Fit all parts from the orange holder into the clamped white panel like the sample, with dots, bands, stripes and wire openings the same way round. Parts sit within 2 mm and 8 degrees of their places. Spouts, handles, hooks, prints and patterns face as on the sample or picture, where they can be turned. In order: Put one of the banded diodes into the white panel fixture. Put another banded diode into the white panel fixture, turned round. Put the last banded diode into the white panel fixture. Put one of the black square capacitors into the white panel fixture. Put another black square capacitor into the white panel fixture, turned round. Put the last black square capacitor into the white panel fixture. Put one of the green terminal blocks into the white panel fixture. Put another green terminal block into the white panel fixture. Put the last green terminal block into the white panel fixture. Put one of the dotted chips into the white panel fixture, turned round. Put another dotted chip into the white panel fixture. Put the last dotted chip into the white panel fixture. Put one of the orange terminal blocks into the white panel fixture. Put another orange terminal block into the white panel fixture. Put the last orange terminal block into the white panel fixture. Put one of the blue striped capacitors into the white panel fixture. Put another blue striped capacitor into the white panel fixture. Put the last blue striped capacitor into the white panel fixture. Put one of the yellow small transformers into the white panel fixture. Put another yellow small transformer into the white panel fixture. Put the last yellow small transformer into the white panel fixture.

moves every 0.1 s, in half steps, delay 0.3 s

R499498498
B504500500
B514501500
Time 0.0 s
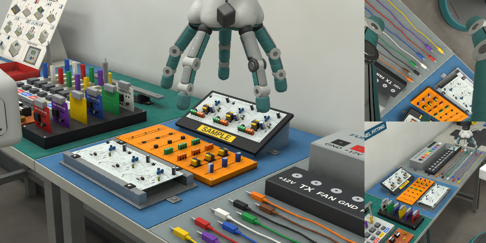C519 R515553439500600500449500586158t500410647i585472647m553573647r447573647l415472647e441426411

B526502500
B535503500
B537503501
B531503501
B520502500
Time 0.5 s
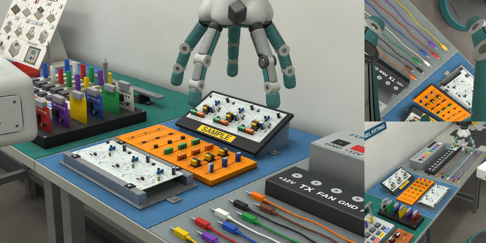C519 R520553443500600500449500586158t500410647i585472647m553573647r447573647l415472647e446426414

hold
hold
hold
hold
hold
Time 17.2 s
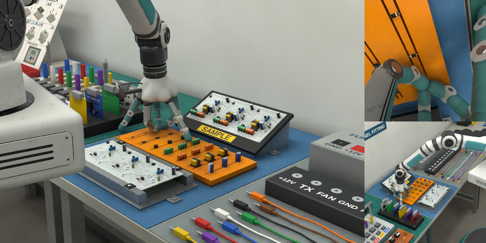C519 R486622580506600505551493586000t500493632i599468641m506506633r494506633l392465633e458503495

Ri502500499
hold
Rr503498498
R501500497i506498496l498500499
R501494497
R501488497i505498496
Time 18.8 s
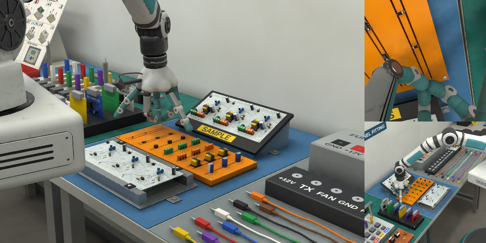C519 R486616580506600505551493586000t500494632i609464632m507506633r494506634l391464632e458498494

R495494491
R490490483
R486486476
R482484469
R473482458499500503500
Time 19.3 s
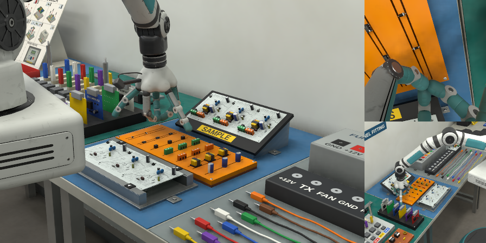C519 R486615579506600505551493586000t500494632i612464629m507506633r494506634l391464632e458498494

R466482448
R458486434
R453494426498500501500
R451496422498500504500
R452498424
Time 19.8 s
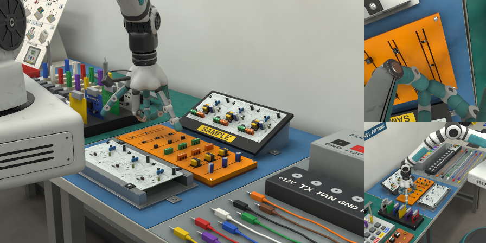C519 R479611568505600505551494586000t500494632i612464629m507506633r494506634l390464632e455486489

R457498433
R464498445499500503500
R473498458
R482498469
R490498483498500501500
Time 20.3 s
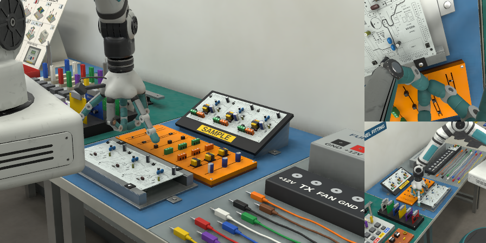C519 R466611549503600504551495586000t500494632i612464629m507506633r494506634l390464632e450472482

hold
hold
hold
R500498484500504500500
R500498468502508499500
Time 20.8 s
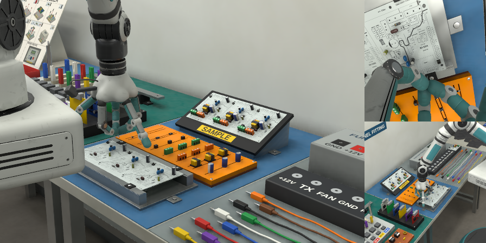C519 R463611544502600503551496586000t500494632i612464629m507506633r494506634l390464632e448468480

R503496452502512499500
R505496440502516499500
R505498428502520499500
R504500422502522499500
R503504429502520499500
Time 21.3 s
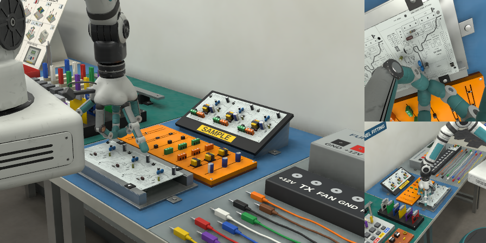C519 R463611536502600504557496582000t500494632i612464629m507506633r494506634l390464632e448466477

R503510441501516497500
R503512457501512497500
R502512471502508499500
R500514484500504500500
R500514493
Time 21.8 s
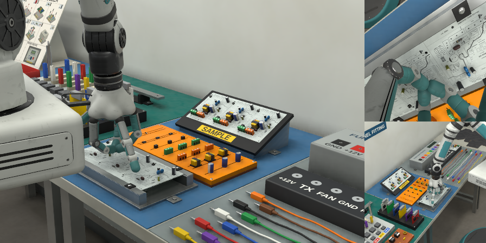C519 R464613518505600505571493571000t500494632i612464629m507506633r494506634l390464632e449460471

hold
hold
hold
hold
hold
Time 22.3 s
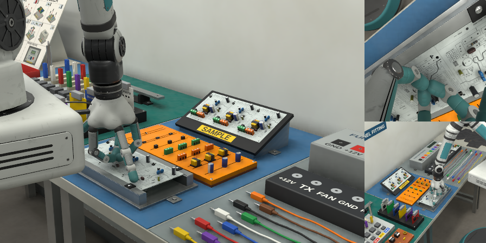C519 R465616516505600505573493568000t500494632i612464629m507506633r494506634l390464632e450461472

R501498497
R502498496
R501500497
R497500499
hold
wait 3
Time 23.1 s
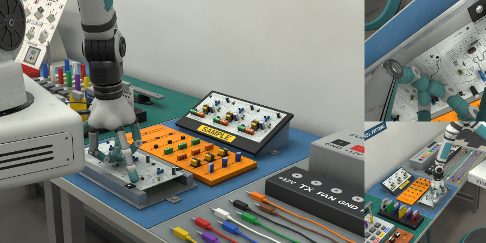C519 R465616516505600505572493569000t500494632i612464629m507506633r494506634l390464632e450461472

R502498499
R499498498
hold
R498498497
R498498497
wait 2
R501502497
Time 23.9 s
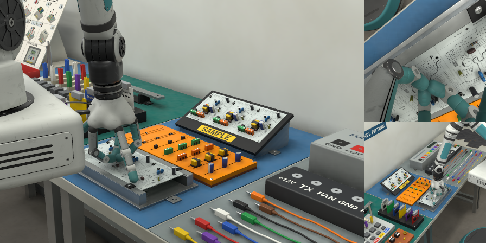C519 R465616516505600505572493569000t500494632i612464629m507506633r494506634l390464632e450461472

R501504497
R499502498
hold
R498498497
R497498495
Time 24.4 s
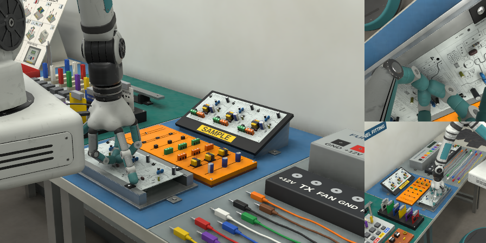C519 R465617516505600505573493569000t500494632i612464629m507506633r494506634l390464632e450461472

R497498495
Rl499500499
hold
hold
hold
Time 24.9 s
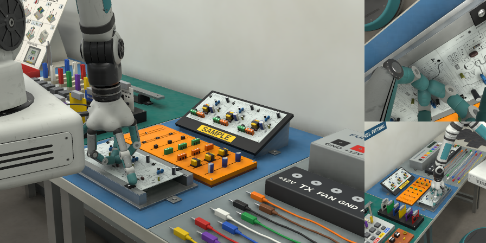C519 R464617515505600505572493569000t500494632i612464629m507506633r494506634l390464632e450461472

R499500498
R499502498
hold
hold
hold
hold
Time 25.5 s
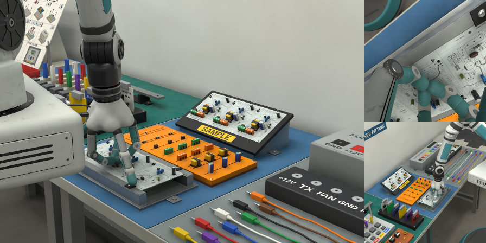C519 R464618516505600505572493569000t500494632i612464629m507506633r494506634l392465634e450462473

Rt500497501i499500502m499501500r501501499l496499496
Rt500492501m501504499r499504499
Rt500491501i500500501m502505500r498505499
Rt500494500i501500499
R501498497t500498500m501503500l495498495
Rl494497494
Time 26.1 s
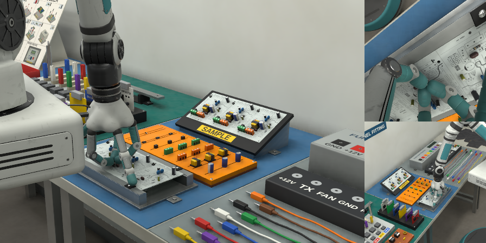C519 R464618516505600505572493569006t500489633i612464630m507508633r493508633l391465633e450462473

Ri502499498l496498495
Rl496498496
Rl497499497
R499492498i501499499
R499484498l498500498
